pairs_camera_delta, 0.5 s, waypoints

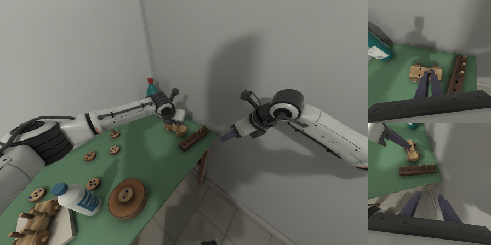R 196 60 532, -20 40 90, 88 -32 34, 59. L -35 -1 668, 17 26 95, 95 21 -23, 9. Base. Head -6 43. Camera 1263, 0 -73 -68

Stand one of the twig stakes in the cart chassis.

R: position x=+0 y=+0 z=+1 rotation rx=-0.1 ry=-0.1 rz=-0.2 | L: position x=-1 y=+13 z=+12 rotation rx=-0.3 ry=+0.0 rz=+0.0 grip=-8 | base forward=+0 left=+0 turn_left=+0.0
